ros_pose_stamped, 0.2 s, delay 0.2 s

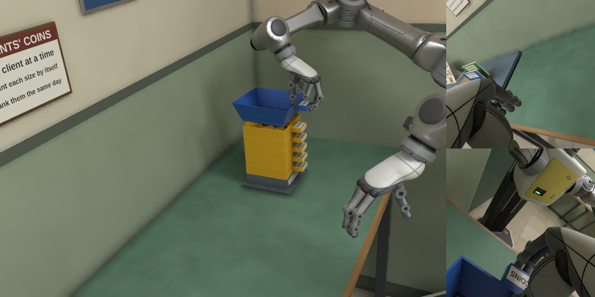R 520 -334 284, 12 -3 -99, -75 66 -11, 34, tips 14 25 134, 26 75 135, 7 75 135, -11 46 60. L 580 215 240, 0 0 -100, -100 0 0, 104, tips 9 10 133, 25 -112 135, 6 -113 135, -11 -113 131. Base. Camera 1003 924 807, -16 -89 -44, -97 22 -10
right_pose: {position: {x: 0.5196, y: -0.3341, z: 0.2840}, orientation: {x: -0.413, y: 0.909, z: -0.039, w: 0.046}}
right_gripper: {position: 0.0339}
right_thumb: {thumb_x: 0.0143, thumb_y: 0.0249, thumb_z: 0.1341}
right_index: {index_x: 0.0257, index_y: 0.0749, index_z: 0.1352}
right_middle: {middle_x: 0.0075, middle_y: 0.0751, middle_z: 0.1348}
right_ring: {ring_x: -0.0108, ring_y: 0.0463, ring_z: 0.0597}
left_pose: {position: {x: 0.5803, y: 0.2152, z: 0.2403}, orientation: {x: 0.707, y: -0.707, z: -0.001, w: 0.001}}
left_gripper: {position: 0.1037}
left_thumb: {thumb_x: 0.0088, thumb_y: 0.0099, thumb_z: 0.1331}
left_index: {index_x: 0.0249, index_y: -0.1125, index_z: 0.1348}
left_middle: {middle_x: 0.0065, middle_y: -0.1126, middle_z: 0.1353}
left_ring: {ring_x: -0.0114, ring_y: -0.1133, ring_z: 0.1313}
base: {forward: 0.0000, left: 0.0000, turn_left: 0.000}

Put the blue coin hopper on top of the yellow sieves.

right_pose: {position: {x: 0.5162, y: -0.3349, z: 0.2763}, orientation: {x: -0.413, y: 0.909, z: -0.039, w: 0.048}}
right_gripper: {position: 0.0189}
right_thumb: {thumb_x: 0.0193, thumb_y: 0.0677, thumb_z: 0.1161}
right_index: {index_x: 0.0231, index_y: 0.0546, index_z: 0.1291}
right_middle: {middle_x: 0.0062, middle_y: 0.0556, middle_z: 0.1275}
right_ring: {ring_x: -0.0108, ring_y: 0.0458, ring_z: 0.0605}
left_pose: {position: {x: 0.5805, y: 0.2152, z: 0.2402}, orientation: {x: 0.707, y: -0.707, z: -0.001, w: 0.000}}
